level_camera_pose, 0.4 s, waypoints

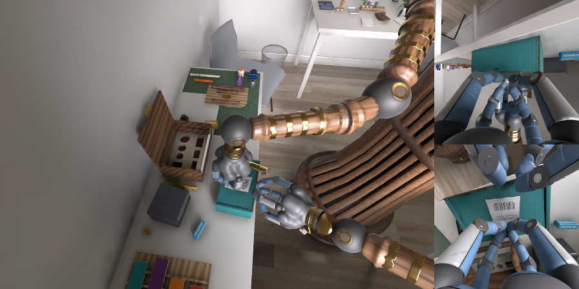R 34 742 364, -2 100 1, -95 -2 -32, 9, tips 0 -14 178, 14 0 178, 0 15 178, -14 0 178. L 133 725 305, -66 44 60, -24 64 -73, 22, tips 0 20 178, 24 1 180, 0 -22 179, -21 0 179. Base. Camera 831, -2 82 57, 100 2 0
R509686341498600501405498468009t500500500i500500500m500500500r500500500 L533681326434544560476564427022t500500500i500500500m500500500r500500500 B500500500

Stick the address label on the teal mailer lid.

R509685341498600501404499471022t500495503i504501503m501508504r492501504 L528676306435545561475563427023t500501501i498499499m500500499 B500500499
